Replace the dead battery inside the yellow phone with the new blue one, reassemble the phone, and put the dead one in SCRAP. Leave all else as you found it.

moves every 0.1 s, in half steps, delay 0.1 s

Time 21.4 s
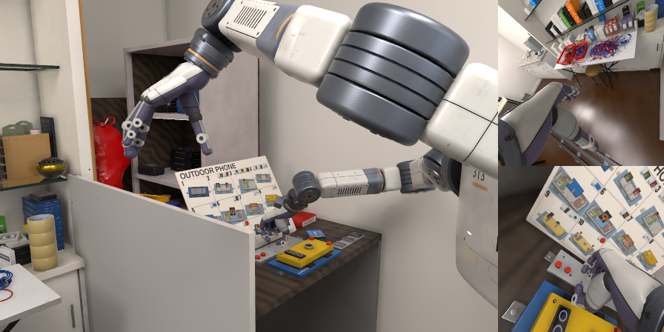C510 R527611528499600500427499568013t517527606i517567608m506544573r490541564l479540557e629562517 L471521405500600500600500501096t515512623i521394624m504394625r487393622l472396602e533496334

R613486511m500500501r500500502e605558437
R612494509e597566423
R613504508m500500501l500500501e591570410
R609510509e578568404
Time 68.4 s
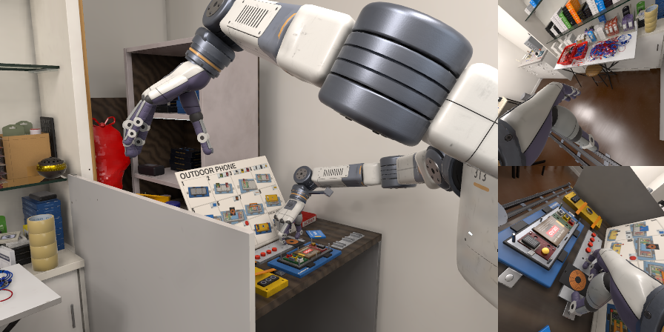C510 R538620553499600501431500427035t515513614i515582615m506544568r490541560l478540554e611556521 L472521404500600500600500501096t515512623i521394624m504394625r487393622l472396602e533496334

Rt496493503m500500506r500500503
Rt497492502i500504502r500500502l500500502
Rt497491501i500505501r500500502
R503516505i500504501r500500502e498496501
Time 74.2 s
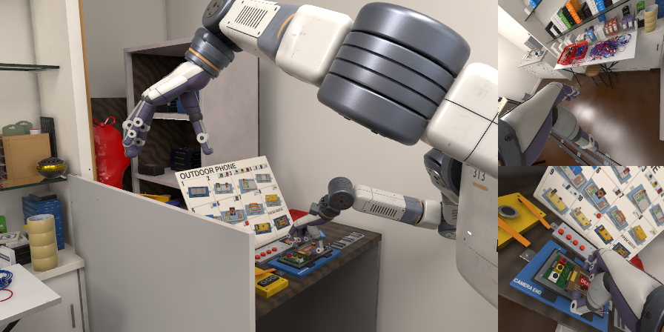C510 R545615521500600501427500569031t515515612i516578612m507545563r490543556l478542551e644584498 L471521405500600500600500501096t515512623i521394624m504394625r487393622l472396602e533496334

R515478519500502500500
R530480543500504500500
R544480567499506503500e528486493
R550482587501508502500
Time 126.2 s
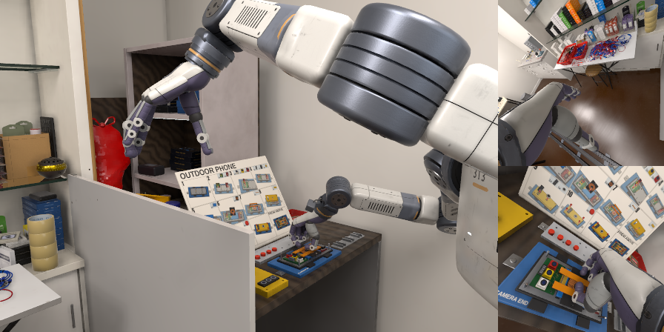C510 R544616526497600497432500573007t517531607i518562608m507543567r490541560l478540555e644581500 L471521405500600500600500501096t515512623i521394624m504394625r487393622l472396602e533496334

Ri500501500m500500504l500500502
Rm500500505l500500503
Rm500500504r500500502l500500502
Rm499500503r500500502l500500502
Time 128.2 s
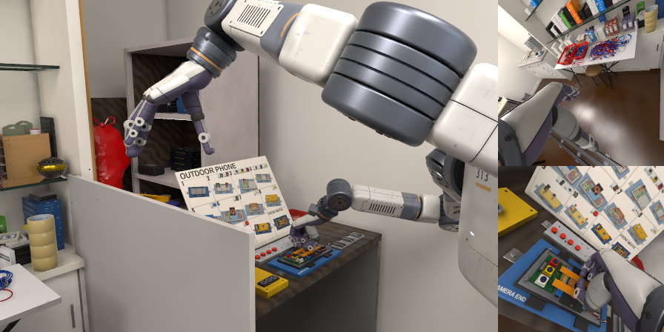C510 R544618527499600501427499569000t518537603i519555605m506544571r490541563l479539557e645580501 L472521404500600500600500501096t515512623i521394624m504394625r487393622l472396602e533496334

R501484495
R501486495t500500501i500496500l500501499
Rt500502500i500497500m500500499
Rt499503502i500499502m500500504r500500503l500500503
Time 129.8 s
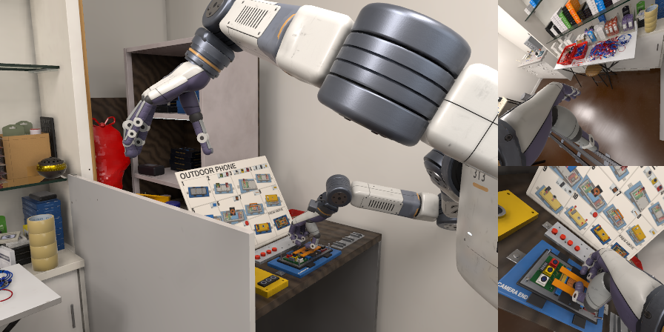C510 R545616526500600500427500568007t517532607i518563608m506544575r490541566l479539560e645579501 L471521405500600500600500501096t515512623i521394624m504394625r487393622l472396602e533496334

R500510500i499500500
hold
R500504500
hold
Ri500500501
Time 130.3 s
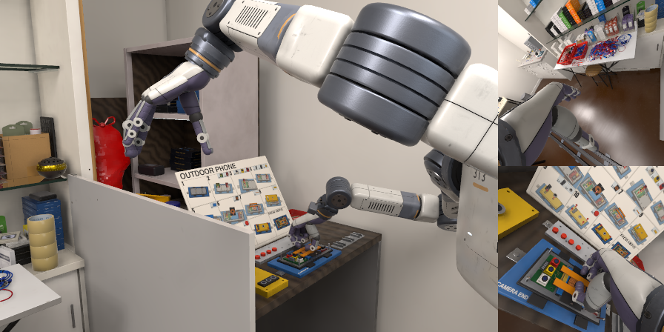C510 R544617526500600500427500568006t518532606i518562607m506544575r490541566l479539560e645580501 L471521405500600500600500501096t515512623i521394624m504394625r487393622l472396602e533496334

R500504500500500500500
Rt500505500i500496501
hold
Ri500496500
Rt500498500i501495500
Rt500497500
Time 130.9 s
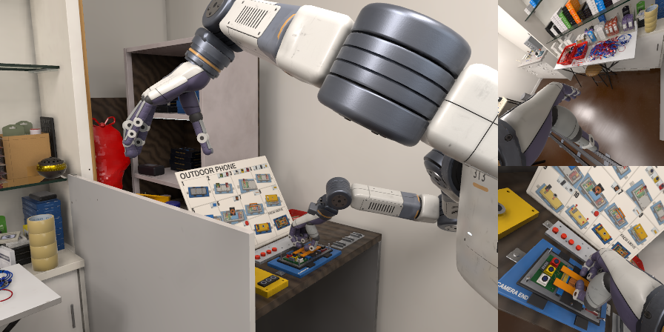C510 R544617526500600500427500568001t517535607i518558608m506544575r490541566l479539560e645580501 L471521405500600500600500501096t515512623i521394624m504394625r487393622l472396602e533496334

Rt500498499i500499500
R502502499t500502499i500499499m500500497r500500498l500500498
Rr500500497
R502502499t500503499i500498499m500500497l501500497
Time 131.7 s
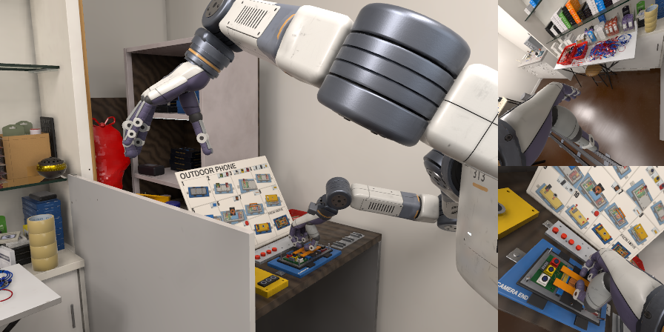C510 R544617526500600500427500568001t517535606i518558608m506544569r490541561l479540556e645580501 L471521405500600500600500501096t515512623i521394624m504394625r487393622l472396602e533496334

R500488500l500500499
R502488499i501497499
R500490500t500501500
R500494500t500503501i500497501m500500507r500499506l500499505
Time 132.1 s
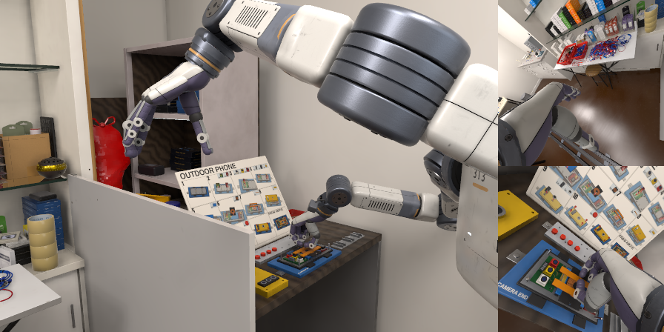C510 R545615526500600500427500568000t517536605i519555607m506544567r490541560l479540555e645579501 L471521405500600500600500501096t515512623i521394624m504394625r487393622l472396602e533496334

Rt500504501i500496501
hold
Rt500504501
Rt500504500
Rt500500499i500498499
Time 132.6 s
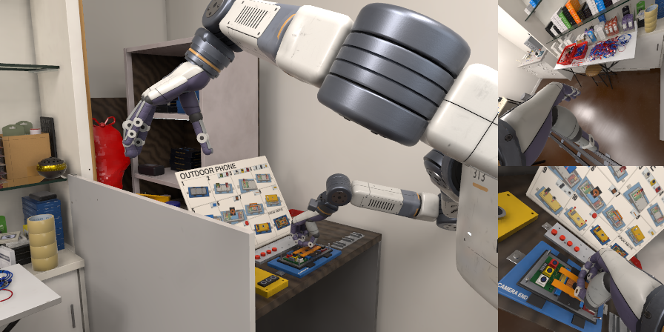C510 R545615526500600500427500568000t517541607i519552609m506544574r490540566l478539560e645579501 L471521405500600500600500501096t515512623i521394624m504394625r487393622l472396602e533496334

Rt501501498i501496498m500500498r500500498l501500498
hold
R500496500t500498500i500501499
R500492500t499489501i498513500m500500501r499500500l500500501
R500486500t498482501i497522500m500500502r500500502
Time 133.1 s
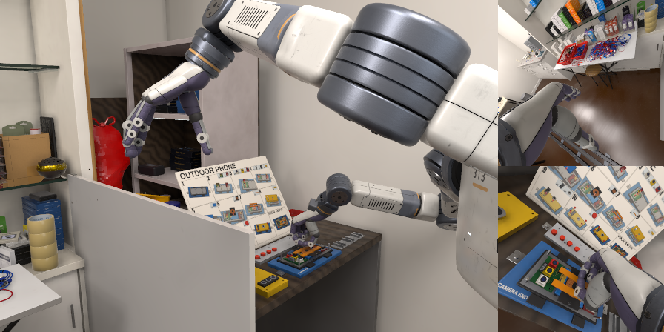C510 R545614526500600500427500568000t517537606i519554608m506544572r490540564l479539558e644579501 L471521405500600500600500501096t515512623i521394624m504394625r487393622l472396602e533496334

R500484500t499482501i497522500
R500486500t499488500l500500501
Rm500500501
Ri500501500
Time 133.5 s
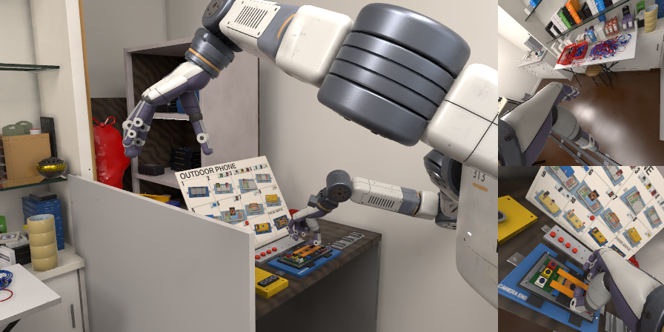C510 R545612526500600500427500568025t516519607i516575608m506544574r490540566l479539560e644579502 L471521405500600500600500501096t515512623i521394624m504394625r487393622l472396602e533496334

hold
hold
R488488491500488500500
R474478478500472500500
R455476466500454500500
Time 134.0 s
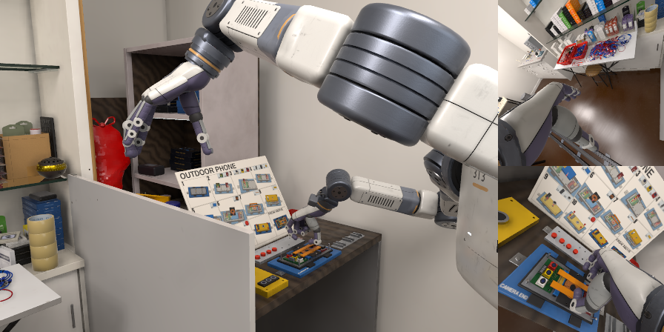C510 R543610524500600500422500563026t516519607i516575608m506544574r490540566l479539560e643578503 L471521405500600500600500501096t515512623i521394624m504394625r487393622l472396602e533496334

R445482458500442500500
R441490453500438500500
R438494453500436500500
R438498453498436501500e454458540
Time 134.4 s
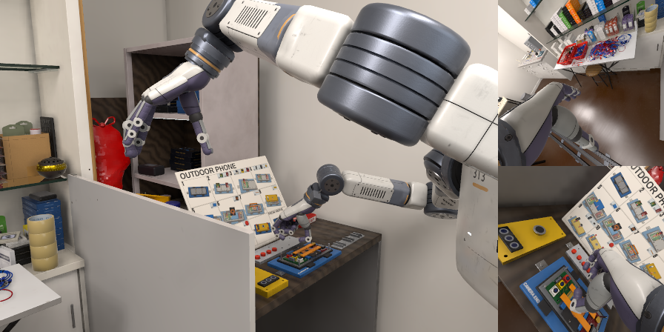C510 R532607516501600500404500528026t516519607i516575608m506544574r490540566l479539560e637572510 L471521405500600500600500501096t515512623i521394624m504394625r487393622l472396602e533496334

R438500453498436501500
R440504452498436501500
R438506453500436500500
R438510453498436501500
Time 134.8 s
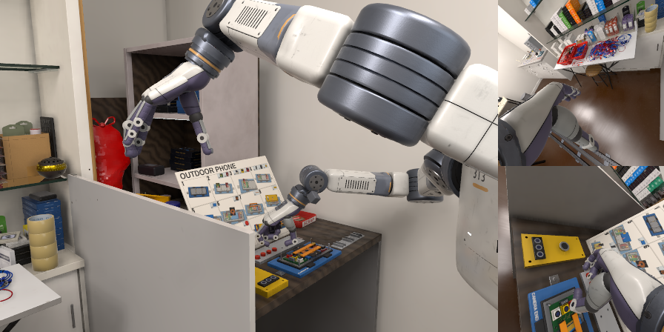C510 R520608507501600500401501487026t516519607i516575608m506544574r490540566l479539560e625563517 L471521405500600500600500501096t515512623i521394624m504394625r487393622l472396602e533496334

R441514453498438501500
R454514464499450503500
R470512476501466502500e447442517
R478510483500476500500e454442513
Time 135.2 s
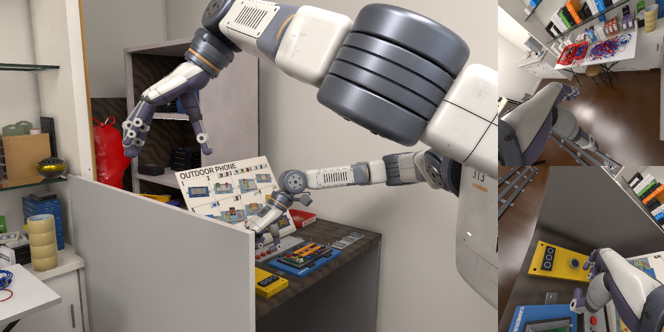C510 R511610500500600500411500454026t516519607i516575608m506544574r490540566l479539560e612551522 L471521405500600500600500501096t515512623i521394624m504394625r487393622l472396602e533496334

R480508482498480501500
R481508488498482501500
R482510489500480500500
R476520486500474500500
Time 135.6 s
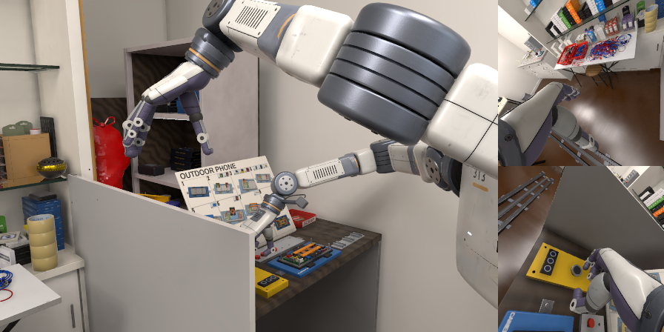C510 R507612497500600500418500443026t516519607i516575608m506544574r490540566l479539560e604544524 L471521405500600500600500501096t515512623i521394624m504394625r487393622l472396602e533496334

R468536472500464500500
R468540472500468500500
R477536481500478500500
R491524492
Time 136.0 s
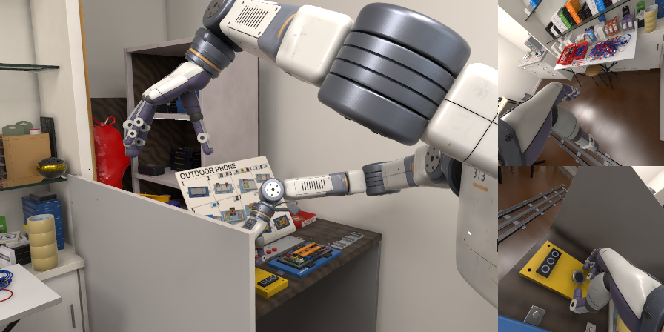C510 R502618493500600500430500428026t516519607i516575608m506544574r490540566l479539560e597563519 L471521405500600500600500501096t515512623i521394624m504394625r487393622l472396602e533496334

R498514497
hold
hold
hold
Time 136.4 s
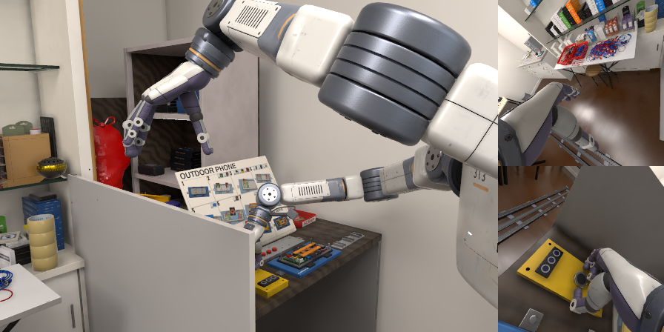C510 R502620492500600500431500428026t516519607i516575608m506544574r490540566l479539560e597564518 L471521405500600500600500501096t515512623i521394624m504394625r487393622l472396602e533496334

R500502500
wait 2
Rt501505499i501495500
hold
R501502502
Rt499498500i500495500
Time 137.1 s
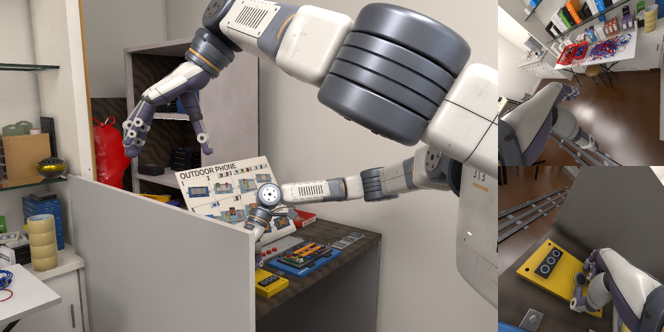C510 R502620492500600500431500428020t517522606i517571607m506544574r490540566l479539560e597564518 L471521405500600500600500501096t515512623i521394624m504394625r487393622l472396602e533496334

Rt499496500
Ri500496500
Rt500498500i500496500
Ri500496500
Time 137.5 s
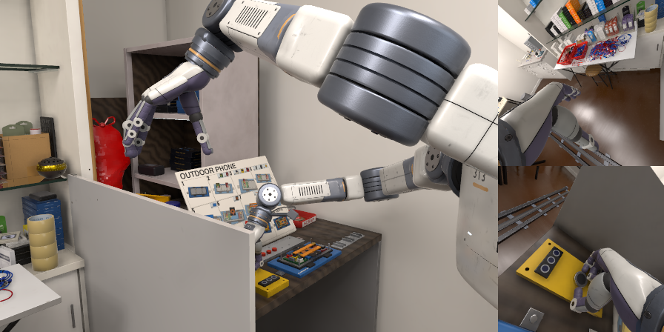C510 R502620493500600500431500428021t516519606i517567607m506544574r490540566l479539560e597564518 L471521405500600500600500501096t515512623i521394624m504394625r487393622l472396602e533496334

Rt500499500i500496500
Ri500496500
Ri500496500
Rt500503500i500499500
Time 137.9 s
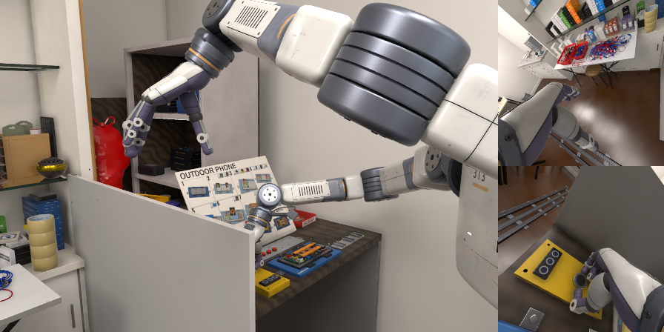C510 R502620493500600500431500428020t516518606i518562607m507544574r490540566l479539560e597564518 L471521405500600500600500501096t515512623i521394624m504394625r487393622l472396602e533496334

Rt501507499i501496498m500500497r500500497l500500498
Rt501511498i502492496l501500497
R500498500i502491495m500500497
R500494500t500510497i502487495m500500497r500500497l501501497
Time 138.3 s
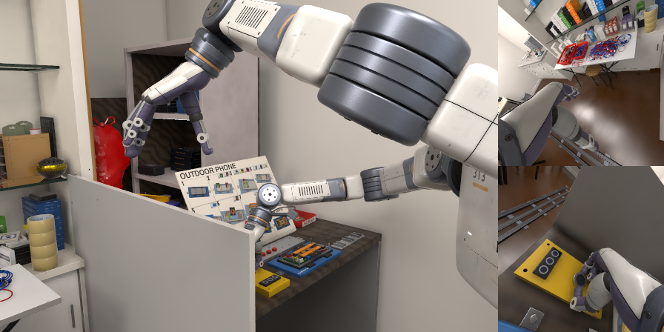C510 R502620493500600500431500428016t517523607i518563608m507544572r490540564l479539557e597564518 L471521405500600500600500501096t515512623i521394624m504394625r487393622l472396602e533496334

R501484502500502500500i502487494m500500497r500500497
R506468506500508500500m500500497l500500498
R516456512500516500500m500500497r500500497l500500498
R528454521500528500500e539400531
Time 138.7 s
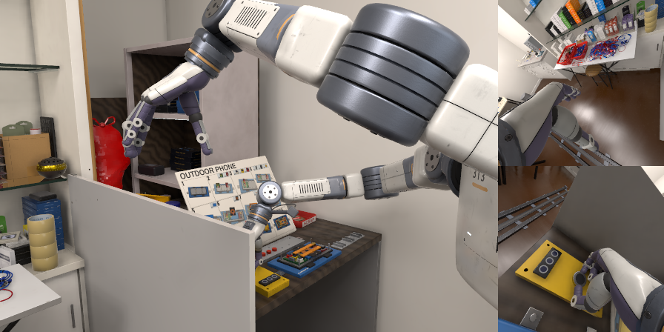C510 R502617493500600500429500430015t517524608i518564609m507544568r490540561l479540555e599559520 L471521405500600500600500501096t515512623i521394624m504394625r487393622l472396602e533496334

R535458521497534499500m500500497r500501497l500501498e531340533
R538468522497536499500e509296520 Le500500500
R539476524499538498500m500500497l500501498
R541482534499540498500m500501498r499501498
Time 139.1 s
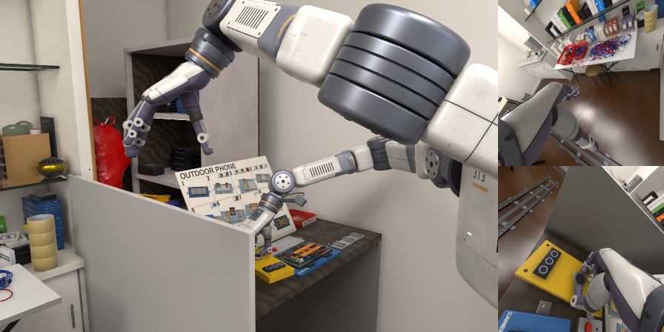C510 R509610497501600499416500446014t517524608i518564609m507544565r491541558l479541553e602526524 L472521405500600500600500501096t515512623i521394624m504394625r487393622l472396602e533496334

R541484534499540498500
R542488533497540499500
R541488531499540498500
R540490530499540498500m500501499r500502499l500501499
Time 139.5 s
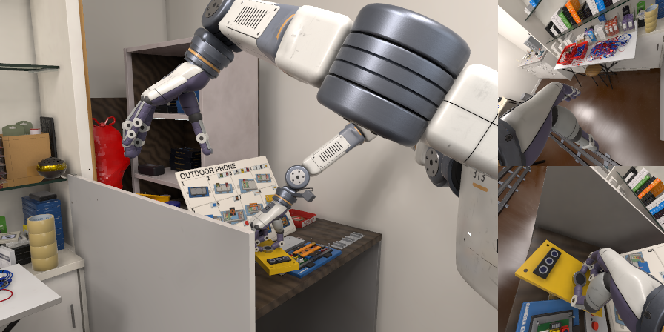C510 R517607503501600498404500471015t517524608i518564609m507545563r490542556l478541551e603507520 L471521405500600500600500501096t515512623i521394624m504394625r487393622l472396602e533496334

R542490529499540498500
R542494529500540500500
R542494529500540500500
R542496529499538498500
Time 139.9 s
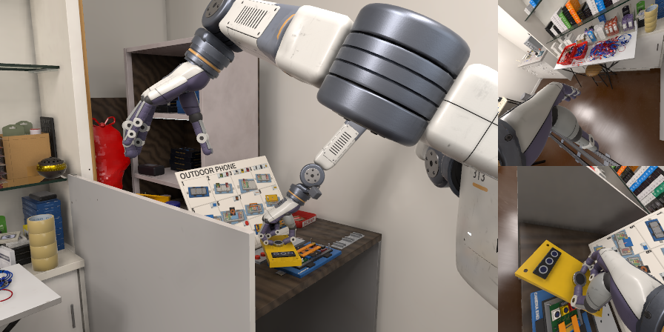C510 R525605509501600497400500497015t517524608i518564609m507546563r490543555l478542550e599492513 L471521405500600500600500501096t515512623i521394624m504394625r487393622l472396602e533496334

R540496530497538499500
R540498530497540499500e478464471
R542500529500540500500e477468472
R543500530500540500500e476472475
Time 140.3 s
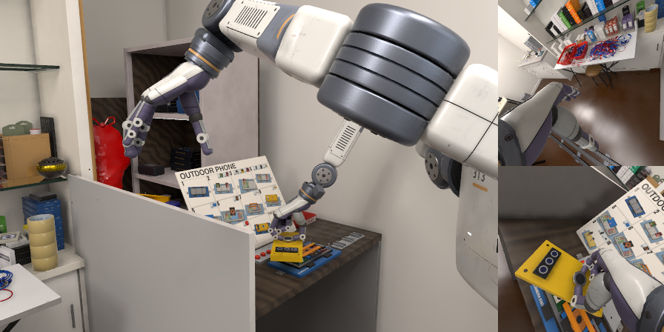C510 R532605514500600495403501523015t517524608i518564609m507546563r490543555l478542550e595484507 L471521405500600500600500501096t515512623i521394624m504394625r487393622l472396602e533496334

R542500529500538500500
R540502530500540500500
R542506529499540498500
R542508529497540499500
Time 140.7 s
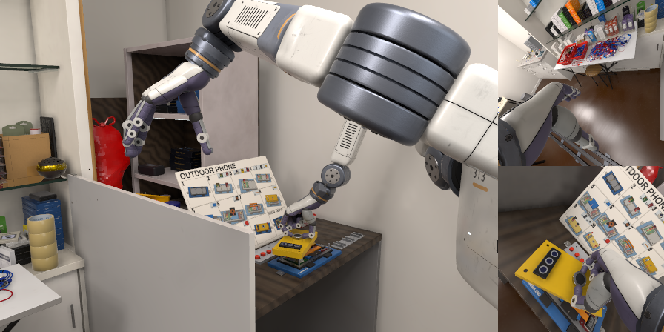C510 R540605520498600496412501547015t517524608i518564609m507546563r490543555l478542550e590480503 L471521405500600500600500501096t515512623i521394624m504394625r487393622l472396602e533496334

R541510527498538501500
R534514522498532501500
R523516516500522500500
R512512509500512500500e478508499
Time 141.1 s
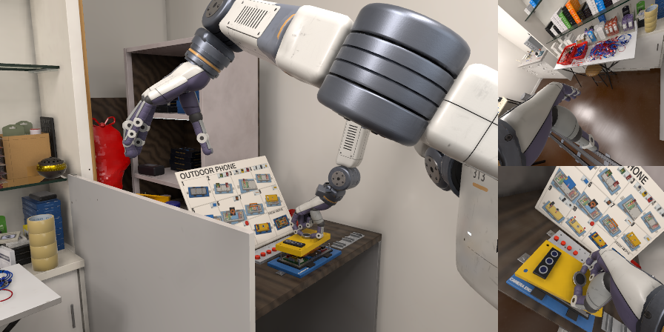C510 R547607525497600495425501566015t517524608i518564609m507546563r490543555l478542550e587481503 L471521405500600500600500501096t515512623i521394624m504394625r487393622l472396602e533496334

R505508504e479504496
Re485500495
hold
hold
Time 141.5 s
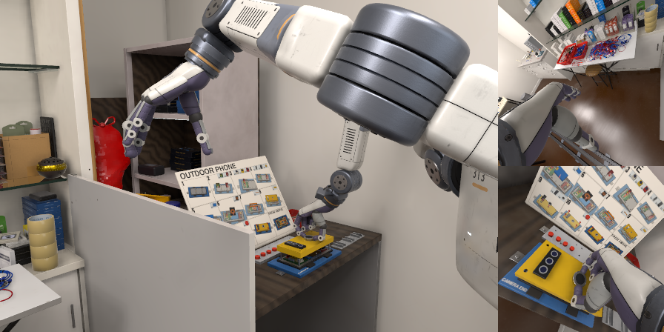C510 R548609525497600495427501569015t517524608i518564609m507546563r490543555l478542550e584482502 L471521405500600500600500501096t515512623i521394624m504394625r487393622l472396602e533496334

hold
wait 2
R500510500500502500500
R501518502
R501524502
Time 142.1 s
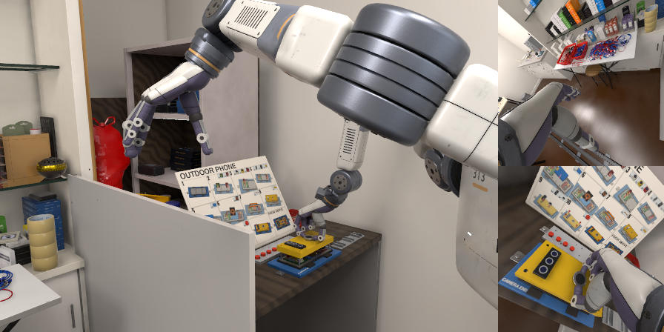C510 R548610525497600495428501569015t517524608i518564609m507546563r490543555l478542550e583483503 L471521405500600500600500501096t515512623i521394624m504394625r487393622l472396602e533496334

R499522503
R500520500
R500518500
R500514500
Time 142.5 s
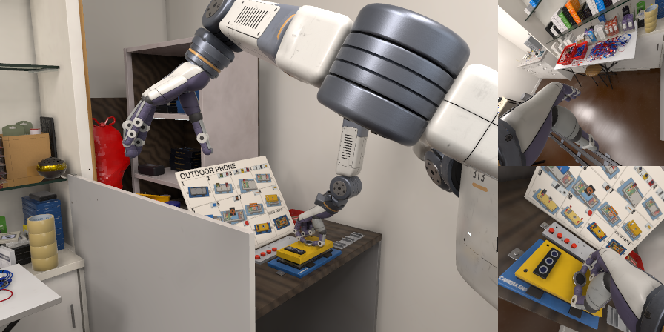C510 R548614526497600495428501569015t517524608i518564609m507546563r490543555l478542550e582486505 L471521405500600500600500501096t515512623i521394624m504394625r487393622l472396602e533496334

R500512500
R500508500
hold
hold
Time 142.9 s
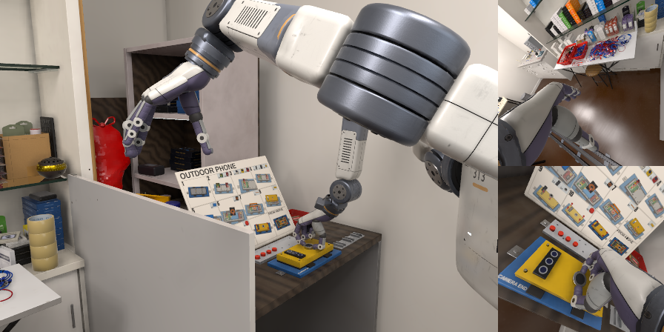C510 R548616526496600495428501569015t517524608i518564609m507546563r490543555l478542550e582488506 L471521405500600500600500501096t515512623i521394624m504394625r487393622l472396602e533496334

hold
Rt500506496i501490495
Rt500502499i500496499
Rt500499500i500501500
Rt500496500i500503500
Rt499494501i500505500
Rt499492500i499510499m500499505r500498504l500498504
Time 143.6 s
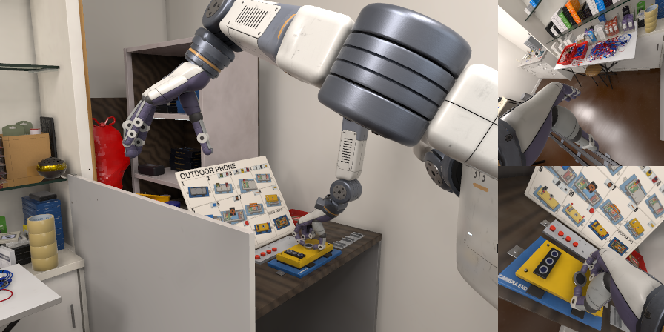C510 R548616526496600495428501569020t517522607i518567608m507546563r490543555l478542550e582488506 L471521405500600500600500501096t515512623i521394624m504394625r487393622l472396602e533496334

Rt498493499i498510499m500499506l501497504
Ri498509499r500498507l500499504
Rt499497499i498504499m500500506l500500502
Rt501502499i500498499m500499506r500499506l501499505
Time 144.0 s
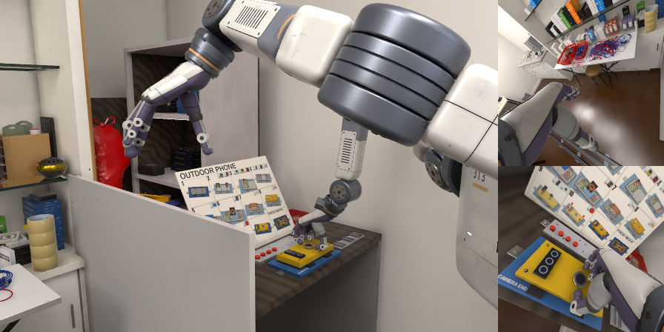C510 R548616526497600495428501569030t515516607i516577607m507544569r490541562l478540555e582488506 L471521405500600500600500501096t515512623i521394624m504394625r487393622l472396602e533496334

R500498500t501507499i501492499m500499503r500500502l501499503
R500492500t502512498i502488498m500500498r500500498l501500500
R500484500t501512497i501489497m500500497r500500497
R500478500t500498500i499503501m500500502r500500502l500500502
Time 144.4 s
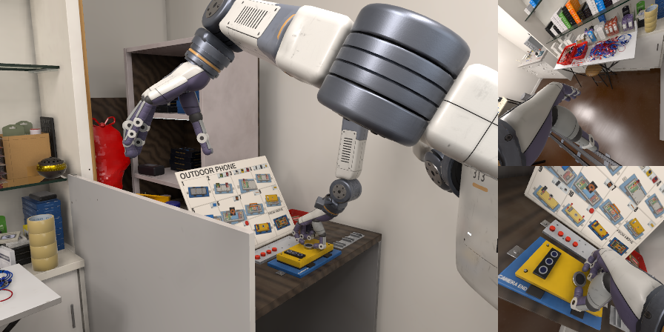C510 R549615526497600495428501569015t516525605i518566605m507544570r490541562l479540556e582487505 L471521405500600500600500501096t515512623i521394624m504394625r487393622l472396602e533496334

R500474500t501495501r500500502l500500502
R500480500t500493502r500500502
R500490500r500500502l500500501
hold
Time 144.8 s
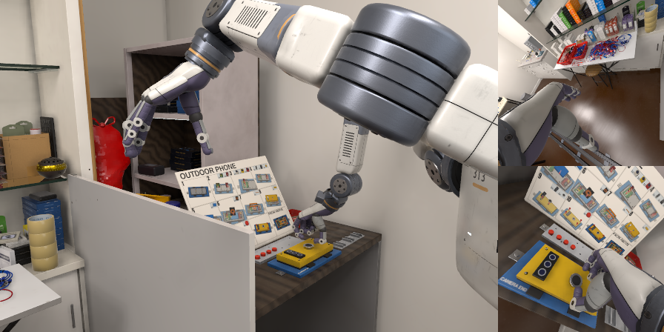C510 R548611526497600495428501569023t517520606i517573607m507544574r490540565l479539559e583483503 L471521405500600500600500501096t515512623i521394624m504394625r487393622l472396602e533496334

Rr500500501
hold
R493492504t501505500i501495501
R481480507502500499500
R456474516i501495500
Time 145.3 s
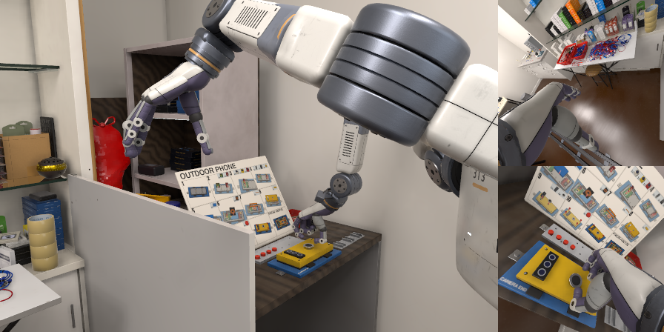C510 R548610526497600495428501569020t517522607i517571608m507544574r490540566l478539559e583482502 L471521405500600500600500501096t515512623i521394624m504394625r487393622l472396602e533496334

R428480528502500496500t500503500i500497500e449494472
R406500538504500495500e422516473
R399526540507498496500t500498500i500499500e405540479
R412548532505498497500t500500499i501496499r500500499e410558488
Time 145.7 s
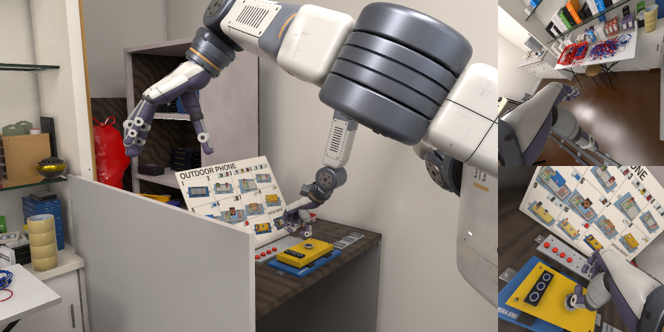C510 R534608532499600497428501569014t517526607i517567608m507544574r490540566l478539559e571484498 L472521405500600500600500501096t515512623i521394624m504394625r487393622l472396602e533496334

R438560524t500502500i500499500r500499500e425564495
R464558514502500499500t500503499i500496499m500500499r500500499e448558502
R485546506t500502500i499502500m500500501r500500501
R495530503
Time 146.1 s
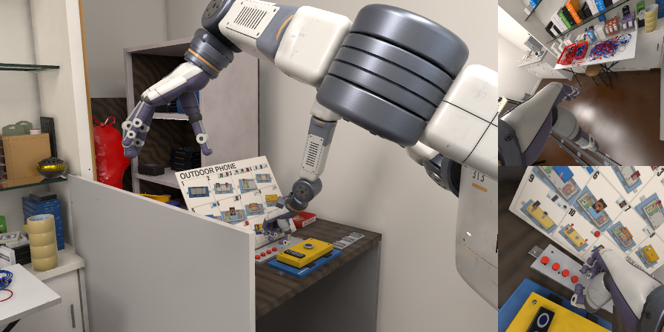C510 R523618536500600499427501569012t517527606i518564607m507544573r490540566l478539559e560495497 L471521405500600500600500501096t515512623i521394624m504394625r487393622l472396602e533496334

R500516500m500500501
R500508500i500501500
hold
R500500500
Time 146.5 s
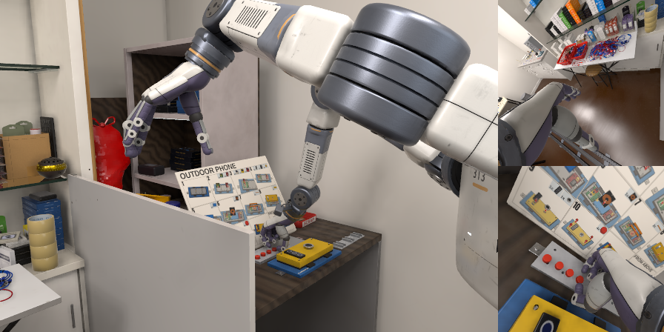C510 R523622536500600499427501569012t517528606i517567608m507544575r490540566l478539559e559497498 L471521405500600500600500501096t515512623i521394624m504394625r487393622l472396602e533496334

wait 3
Rt500505500i500495500
hold
R499500503
Ri500495500
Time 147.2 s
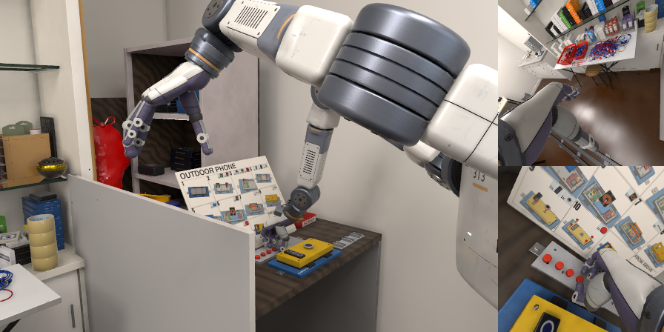C510 R523621536500600500427500569006t517532606i518562608m507544574r490540566l478539559e559497498 L471521405500600500600500501096t515512623i521394624m504394625r487393622l472396602e533496334

Ri500495500
Rt500497500
Rt500498500i500499500
Rt501502499i501498499m500500499r500500499
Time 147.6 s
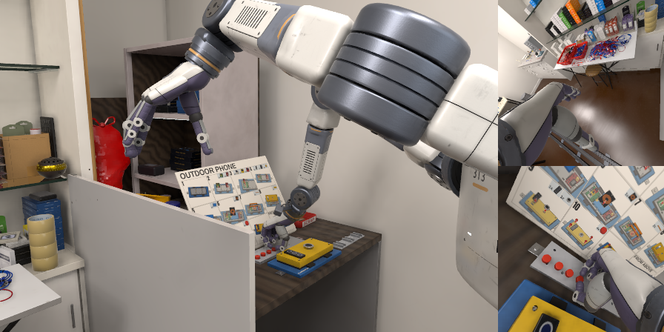C510 R523621536500600499427500569005t517531606i518558608m507544574r490540566l478539559e559497498 L471521405500600500600500501096t515512623i521394624m504394625r487393622l472396602e533496334

Rt501505499i501496498m500500497r500500497l501500498
hold
Rm500500497r500500497l501500497
Rm500500497r500500497
